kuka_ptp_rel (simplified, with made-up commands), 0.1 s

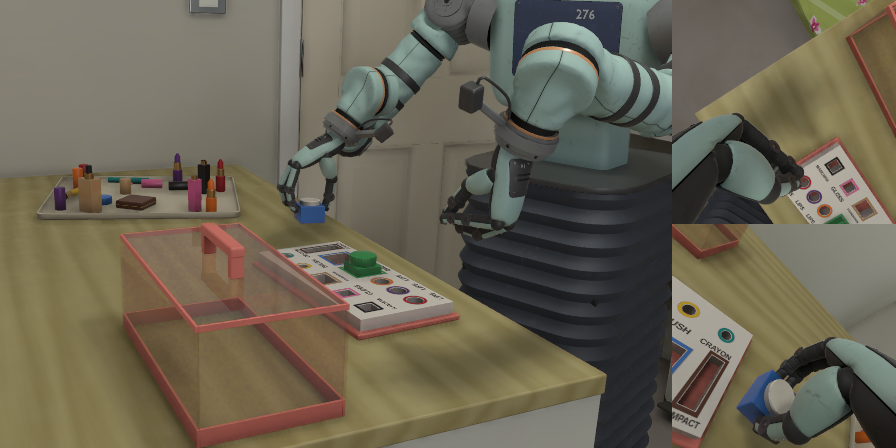R joints 29 32 -27 119 57 -137 120, 465 -223 880, 0 0 -100, 84 -54 0, 36, tips 13 15 105, 20 63 105, 6 63 105. L joints 71 24 -13 41 100 -125 143, 633 146 965, -9 -87 -48, -4 -48 88, 0, tips 10 -34 104, 18 -39 104, 3 -41 105. Torso joints 263. Base. Camera 1371 611 1195, -73 -63 -27, -66 75 4

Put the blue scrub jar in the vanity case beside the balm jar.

R: PTP_REL {A1 2.73, A2 -1.48, A3 -2.75, A4 -2.73, A5 -1.19, A6 2.41, A7 -1.93}
R: GRIP(21.2)
